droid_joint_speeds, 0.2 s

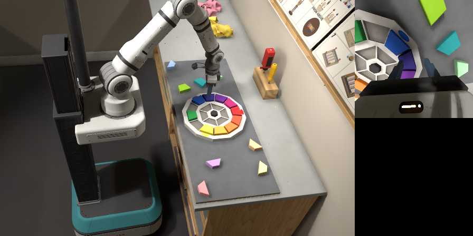R joints -17 41 112 -1 27 -150, 531 145 73, 0 -1 -100, 21 98 -1, 57. Torso joints 524. Base. Camera 26 -1119 1311, 18 65 -74, 98 -20 6

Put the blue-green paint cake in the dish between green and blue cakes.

[-0.44, 0.09, -0.25, -0.04, 0.17, 2.06, 0.45, 0.000, 0.000, 0.000, 0.00]
